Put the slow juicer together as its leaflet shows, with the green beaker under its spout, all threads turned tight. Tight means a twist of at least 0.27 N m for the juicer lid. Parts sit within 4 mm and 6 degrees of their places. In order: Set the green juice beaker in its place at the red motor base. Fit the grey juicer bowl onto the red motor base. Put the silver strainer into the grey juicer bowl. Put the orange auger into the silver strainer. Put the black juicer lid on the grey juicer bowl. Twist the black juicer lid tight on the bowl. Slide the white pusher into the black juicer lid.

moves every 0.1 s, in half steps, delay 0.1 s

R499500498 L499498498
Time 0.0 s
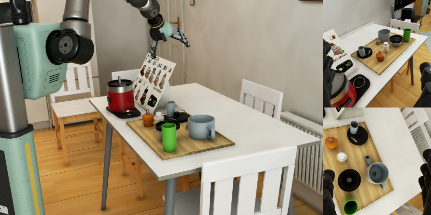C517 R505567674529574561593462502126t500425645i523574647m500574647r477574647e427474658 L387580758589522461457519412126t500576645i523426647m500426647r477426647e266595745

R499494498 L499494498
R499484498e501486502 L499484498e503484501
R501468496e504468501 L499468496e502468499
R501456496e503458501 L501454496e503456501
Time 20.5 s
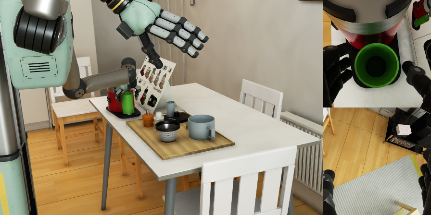C517 R505538470566574512556462426126t500425645i523574647m500574647r477574647e446445520 L448642769487581557598502520076t500548645i523454647m500454646r477454647e399603672

L530456463500522500500
L539456458500528500500
L545462458503534501500
L549466461502538499500
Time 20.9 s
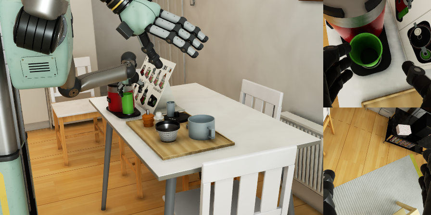C517 R505538470566574512556462426126t500425645i523574647m500574647r477574647e446445520 L456632761497581559600502502076t500548645i523454647m500454646r477454647e393603673

L551470461500538500500
L551472461500538500500
L549474461502538499500
L548476460501538497500
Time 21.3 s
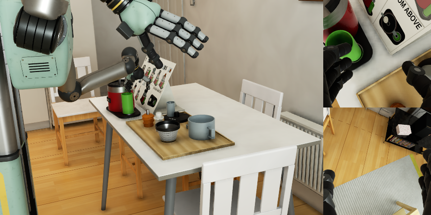C517 R505538470566574512556462426126t500425645i523574647m500574647r477574647e446445520 L466627754512581558597502477076t500548645i523454647m500454646r477454647e396606666

L548478460499538498500
L550480459500538500500
L550482459500538500500
L548486460500538500500
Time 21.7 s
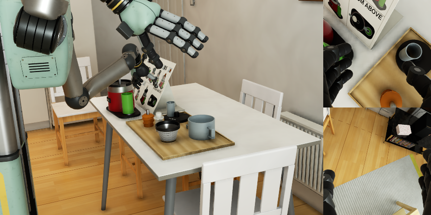C517 R505538470566574512556462426126t500425645i523574647m500574647r477574647e446445520 L479622744530580551585502447076t500548645i523454647m500454646r477454647e410611651

L550488459499538498500
L550490459501538497500
L550494459502538499500
L548498460500538500500
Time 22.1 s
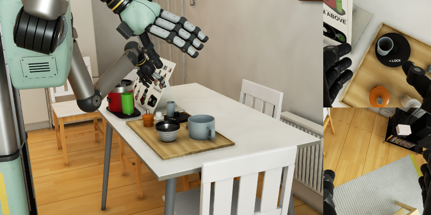C517 R505538470566574512556462426126t500425645i523574647m500574647r477574647e446445520 L491619736544580541566501425076t500548645i523454647m500454646r477454647e425610639

L548500460499538498500
L550502459499538498500
L550506459500538500500
L549508457500538500500
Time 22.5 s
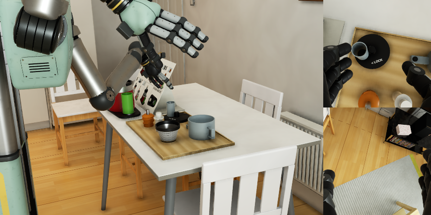C517 R505538470566574512556462426126t500425645i523574647m500574647r477574647e446445520 L502620727555580526542501409076t500548645i523454647m500454646r477454647e439604632

L547510458500538500500
L548512460500538500500
L548516460499538498500
L547518458497538499500
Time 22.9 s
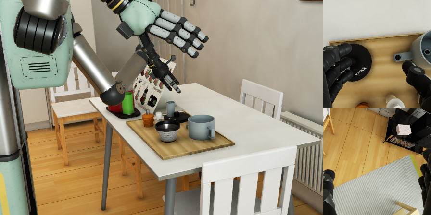C517 R505538470566574512556462426126t500425645i523574647m500574647r477574647e446445520 L512622719559580512518501402076t500548645i523454647m500454646r477454647e446600629

L547520458498538501500
L549522457500538500500
L547524458500538500500
L549526455499538498500
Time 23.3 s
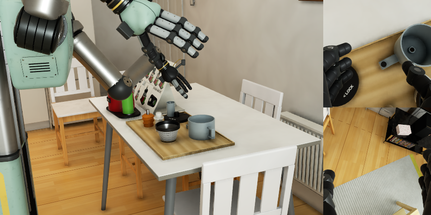C517 R505538470566574512556462426126t500425645i523574647m500574647r477574647e446445520 L524627709560579491485500401076t500548645i523454647m500454646r477454647e454594630

L547526458499538498500
L547526458500538500500
L542526461500534500500
L537522465500530500500
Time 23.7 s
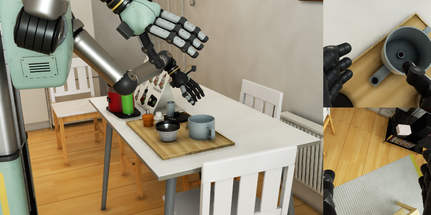C517 R505538470566574512556462426126t500425645i523574647m500574647r477574647e446445520 L534632701556579476461500408076t500548645i523454647m500454646r477454647e458591633

L525514473499522498500
L515508483499514498500
L505504490
hold
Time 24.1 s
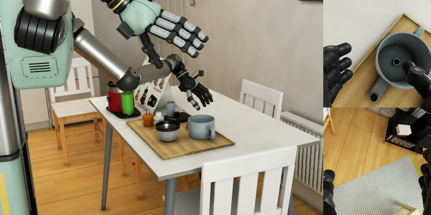C517 R505538470566574512556462426126t500425645i523574647m500574647r477574647e446445520 L540636695552579466445500416076t500548645i523454647m500454646r477454647e460589637

hold
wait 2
L497500499
hold
hold
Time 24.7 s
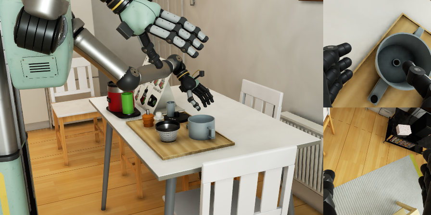C517 R505538470566574512556462426126t500425645i523574647m500574647r477574647e446445520 L541636695552579466445500416076t500548645i523454647m500454646r477454647e460589637

hold
L501506496t500497500i500502500m500503500r500503500
L502516493t500493500i500506500m500507500r500506500
L503528491500502500500t500490500i500509500m500510500r500509500
L507538489t500489500i500511500m500512500r500511500
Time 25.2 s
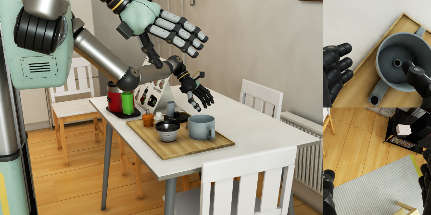C517 R505538470566574512556462426126t500425645i523574647m500574647r477574647e446445520 L541638695552579466445500416072t500546645i523456647m500456646r477456647e460589637

L508544491t500489500i500512500m500512500r500512500
L507546489t500488500i500512500m500512500r500512500
L505540490t500488500i500512500m500512500r500512500
L504530492t500498499i500502499m500501500r500502499
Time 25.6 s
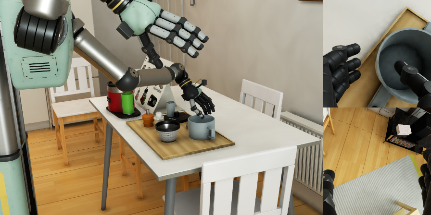C517 R505538470566574512556462426126t500425645i523574647m500574647r477574647e446445520 L543649693551579466444500417044t500532645i523470647m500471647r477471647e458590640

L503520495t500493498i500504499m500504499r500504499
L501510496t500497500i500503500m500502500r500503500
L499504496t500496500i500505500m500504500r500504500
Lt500499500i500500501m500500501r500500501
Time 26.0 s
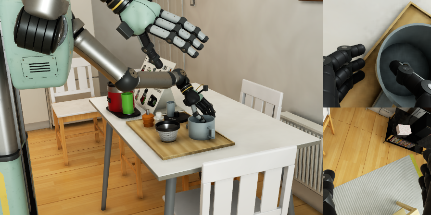C517 R505538470566574512556462426126t500425645i523574647m500574647r477574647e446445520 L544653693551579466444500417034t500527644i523475646m500475646r477475646e458590641

Lt500494498i500503499m500503499r500503499
Lt500499500i500501500m500501500r500501500
Lt500499500
Lt500501501i500501500
Lt500497501i500504500m500504500r500504500
Li500505500r500505500
Lt500496500i500505500m500505500r500505500
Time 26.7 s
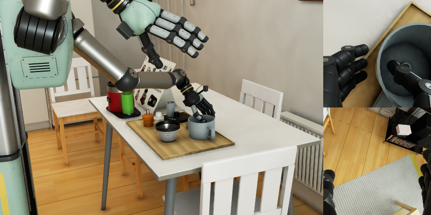C517 R505538470566574512556462426126t500425645i523574647m500574647r477574647e446445520 L544653693551579466445500417027t500523645i523480647m500479646r477479647e458590641

Lt500495500i500505500m500504500r500505500
Lt500495500i500505500m500504500r500505500
Lt500495500i500505500m500504500r500505500
Lt500495500i500505500m500504500r500505500
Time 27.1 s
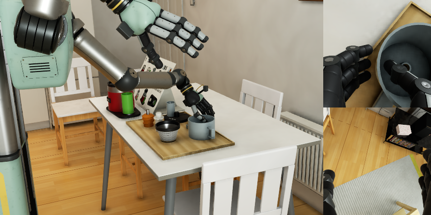C517 R505538470566574512556462426126t500425645i523574647m500574647r477574647e446445520 L544653693551579466445500417017t500518645i523485647m500484646r477485647e458590641

Lt500495500i500505500m500504500r500505500
Lt500495500i500505500m500504500r500505500
Lt500495500i500505500m500505500r500505500
Lt500495500i500505500r500505500
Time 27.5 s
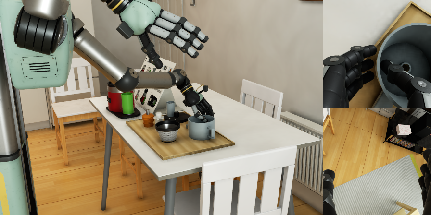C517 R505538470566574512556462426126t500425645i523574647m500574647r477574647e446445520 L544653693551579466445500417008t500513645i523491647m500488646r477490647e458590641

Lt500495500i500505500m500505500r500505500
L497496497t500495500m500505500
L497486497t500501500m500505500r500501500
L495472497t500493497i500504498m500503499r500504498
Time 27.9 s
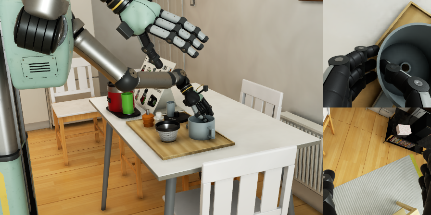C517 R505538470566574512556462426126t500425645i523574647m500574647r477574647e446445520 L544653693551579466445500417000t500510646i523495647m500492647r477494647e458590641

L490452503500494500500t500484492i500508496m500506497r500509496
L482438510500488500500t500477487i500511494m500509495r500512494
L471428520500480500500i500509496
L461426529498474501500t500477487m500510495r500513494
